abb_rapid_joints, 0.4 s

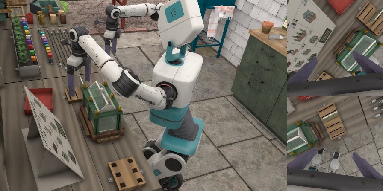R joints 138 6 -113 72 -40 93 -133, 436 -14 274, 0 0 -100, 18 -98 0, 128. L joints 156 49 -132 86 -53 106 -154, 413 356 297, 0 0 -100, 0 -100 0, 128. Torso joints 299. Base. Camera -176 1343 1079, 22 -78 -58, -93 -35 11
T_ROB_R: MoveAbsJ [138.2,6.3,-112.7,71.6,-40.2,93.5,-133.4], vmax, fine, tool0;
T_ROB_R: g_MoveTo 128.0;
T_ROB_L: MoveAbsJ [155.5,49.4,-132.3,85.6,-53.5,106.2,-154.0], vmax, fine, tool0;
T_ROB_L: g_MoveTo 128.0;
Set_torso [298.6];
Set_base [0.0,0.0,0.0];

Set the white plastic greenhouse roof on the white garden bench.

T_ROB_R: MoveAbsJ [138.3,6.2,-112.6,71.6,-40.2,93.4,-133.3], vmax, fine, tool0;
T_ROB_L: MoveAbsJ [155.8,49.9,-132.3,85.8,-53.7,106.3,-154.1], vmax, fine, tool0;
Set_base [-0.8,0.1,7.4];
